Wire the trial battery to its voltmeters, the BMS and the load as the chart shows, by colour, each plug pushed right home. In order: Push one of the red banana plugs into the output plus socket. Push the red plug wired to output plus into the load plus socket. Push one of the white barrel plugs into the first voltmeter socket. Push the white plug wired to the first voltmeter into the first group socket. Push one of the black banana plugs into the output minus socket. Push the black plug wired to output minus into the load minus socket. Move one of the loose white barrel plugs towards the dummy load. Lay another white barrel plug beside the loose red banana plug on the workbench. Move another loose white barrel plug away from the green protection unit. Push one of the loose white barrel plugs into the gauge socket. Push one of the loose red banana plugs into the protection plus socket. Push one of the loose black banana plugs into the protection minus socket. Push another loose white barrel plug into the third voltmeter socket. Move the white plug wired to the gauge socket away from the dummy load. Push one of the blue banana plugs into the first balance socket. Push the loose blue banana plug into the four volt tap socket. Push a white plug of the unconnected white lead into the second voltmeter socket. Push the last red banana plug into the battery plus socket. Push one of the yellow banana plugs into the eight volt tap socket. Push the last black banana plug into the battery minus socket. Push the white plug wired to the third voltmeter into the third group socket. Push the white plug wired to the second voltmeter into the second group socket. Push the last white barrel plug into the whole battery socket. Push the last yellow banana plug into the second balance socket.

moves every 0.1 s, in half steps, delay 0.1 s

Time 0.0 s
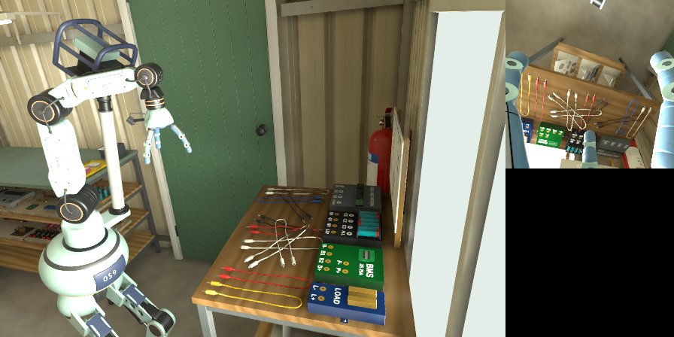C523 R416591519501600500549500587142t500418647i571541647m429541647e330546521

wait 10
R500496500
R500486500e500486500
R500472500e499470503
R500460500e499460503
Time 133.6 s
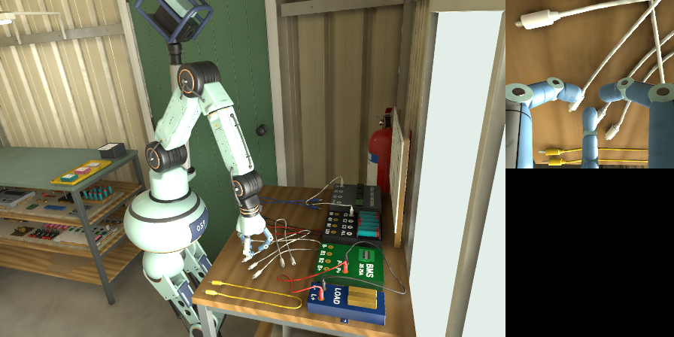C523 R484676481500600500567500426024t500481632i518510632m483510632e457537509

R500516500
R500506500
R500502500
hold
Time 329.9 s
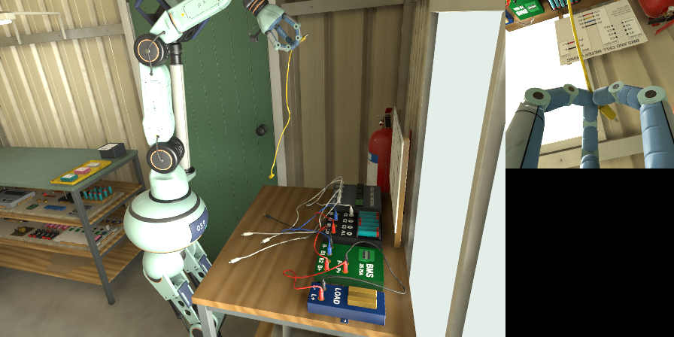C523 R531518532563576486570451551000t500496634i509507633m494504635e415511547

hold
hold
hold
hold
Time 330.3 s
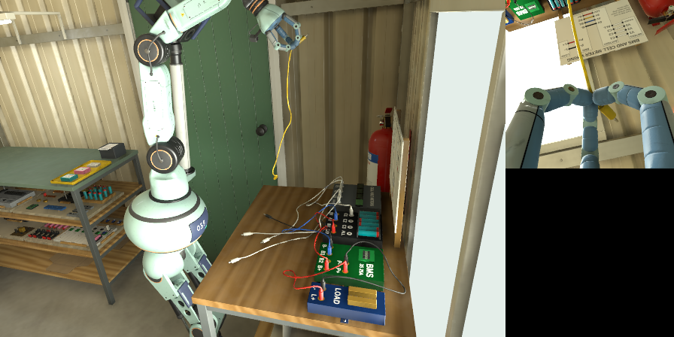C523 R531518532563576486570451551000t500496634i509507633m494504635e415511547

hold
hold
hold
hold
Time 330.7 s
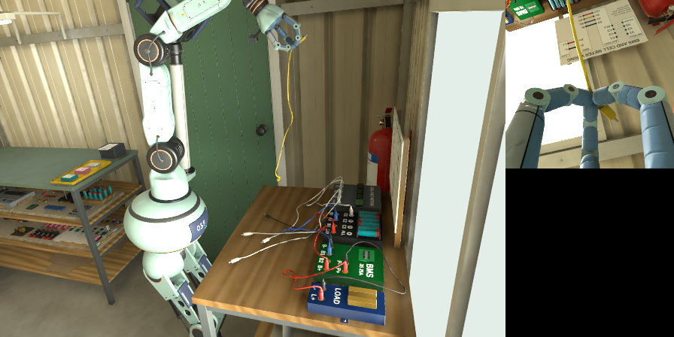C523 R531518532563576486570451551000t500496634i509507633m494504635e415511547

hold
hold
hold
hold
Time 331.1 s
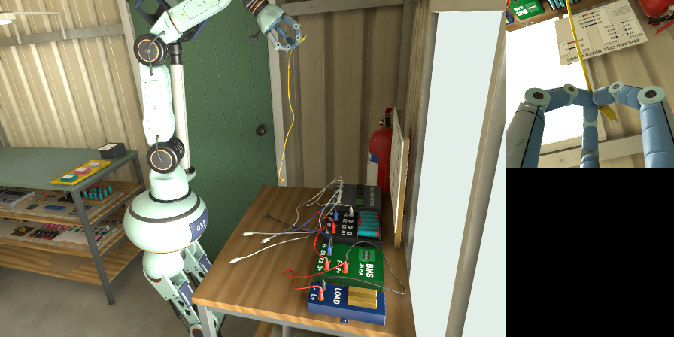C523 R531518532563576486570451551000t500496634i509507633m494504635e415511547

hold
hold
hold
hold
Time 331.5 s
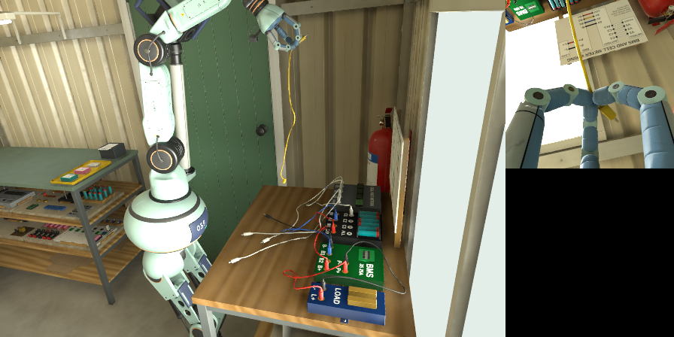C523 R531518532563576486570451551000t500496634i509507633m494504635e415511547

hold
hold
hold
hold
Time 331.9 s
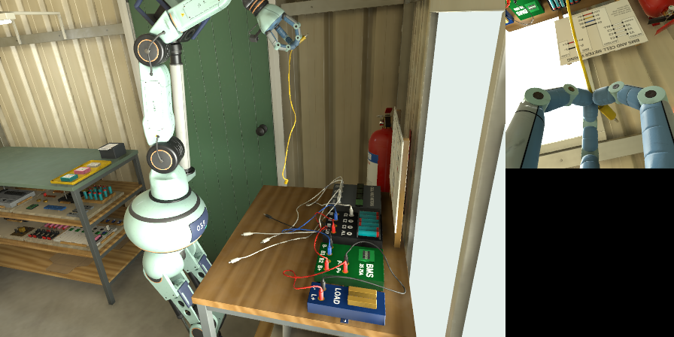C523 R531518532563576486570451551000t500496634i510507633m494504635e415511547

hold
hold
hold
hold
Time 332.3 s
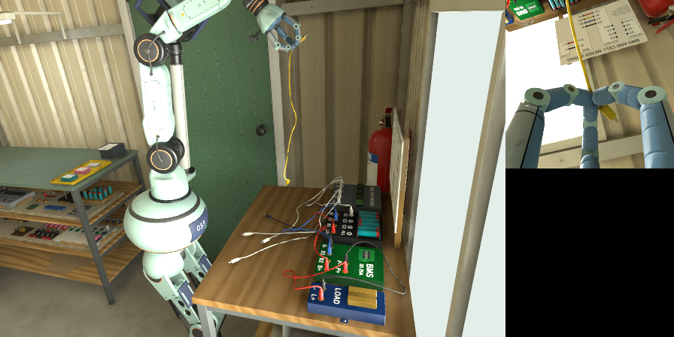C523 R531518532563576486570451551000t500496634i510507633m494504635e415511547

hold
hold
hold
Ri493495495
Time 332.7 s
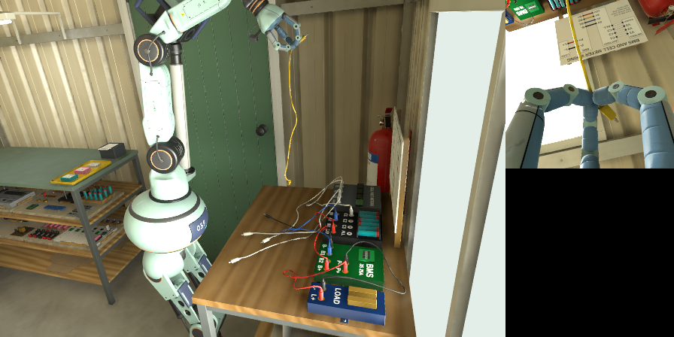C523 R531518532563576486570451551000t500496634i510507633m494504635e415511547

hold
hold
hold
hold
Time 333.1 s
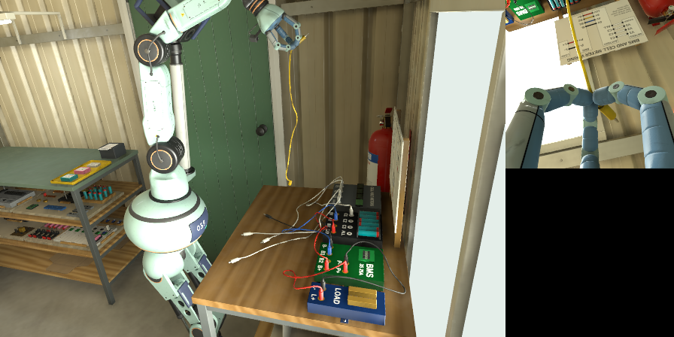C523 R531518532563576486570451551000t500496634i509507633m494504635e415511547

hold
hold
hold
hold
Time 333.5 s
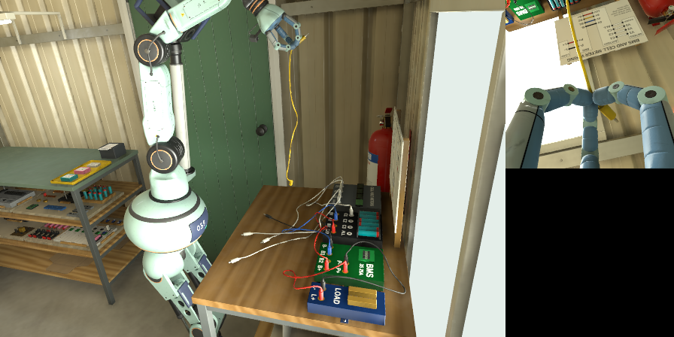C523 R531518532563576486570451551000t500496634i510507633m494504635e415511547

hold
hold
hold
R496500495
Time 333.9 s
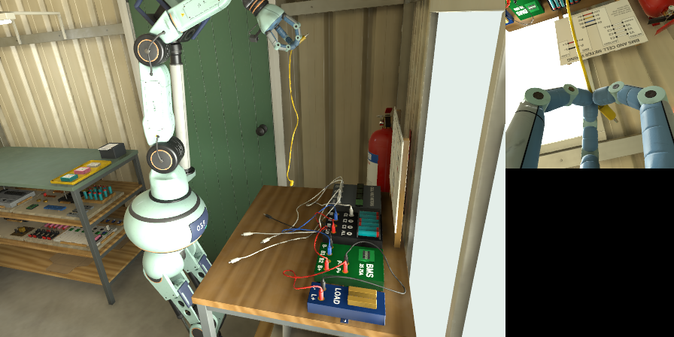C523 R531518532563576486570451551000t500496634i510507633m494504635e415511547

R493500490500502500500
R486500481500506500500
R479498473498508501500
R472498460498510501500
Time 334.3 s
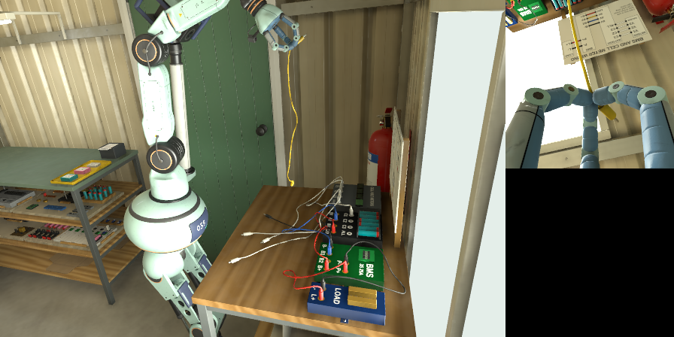C523 R529518529563576484572451549000t500496634i510507633m494504635e413511547

R467500451498514501500
R460498443496514501500
R459500439497514503500m510494492
R457500438495512506500
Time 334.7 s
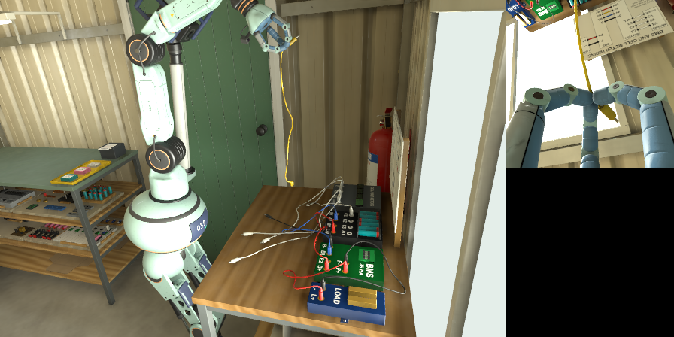C523 R521518517561576477576452543000t500496634i510507633m494504635e408511548

R457502440495510510500t500509493i491494493m511493490
R457504438493508512500i490493492m513492489
R459506437493506512500t500510492i489492491m514491488
R459506437493506512500t500511491i487492490m515491487
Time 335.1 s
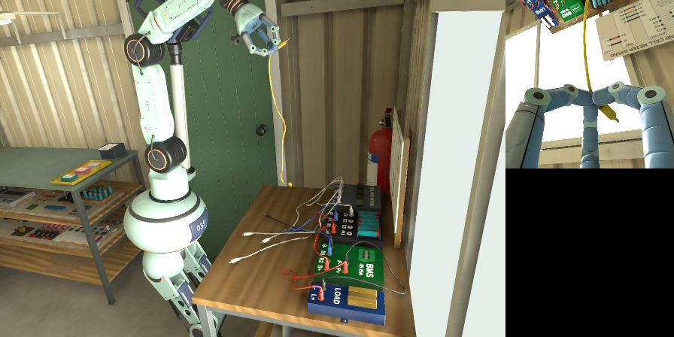C523 R512519503554579470582459540000t500496634i509507633m494504635e407511550

R457508438493508512500t500512490i486491489m516490485
R457510440493510511500
R460512441493510511500
R457514440495510510500
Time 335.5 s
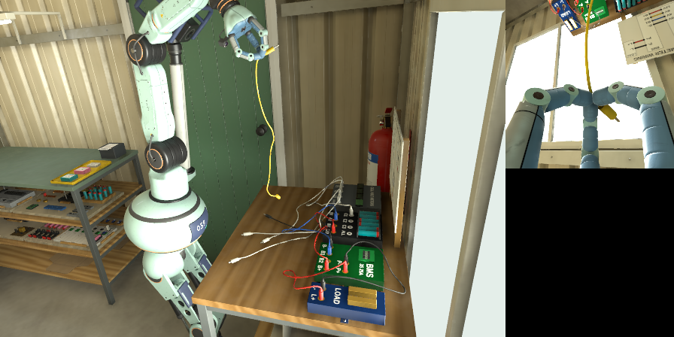C523 R502521489546581464587467537000t500496634i509506633m494504635e408511552

R457516440495510510500
R457518440495510510500
R459520439493510511500
R460522441493510511500
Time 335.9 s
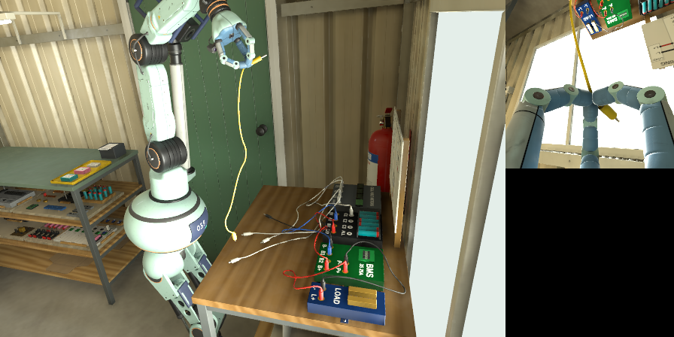C523 R491525474536583457592476531000t500496634i509506633m494504635e410511553

R460524443495510510500
R460526443495508512500
R460528443495508512500
R463532444498506513500t500511491i488492490m515491487
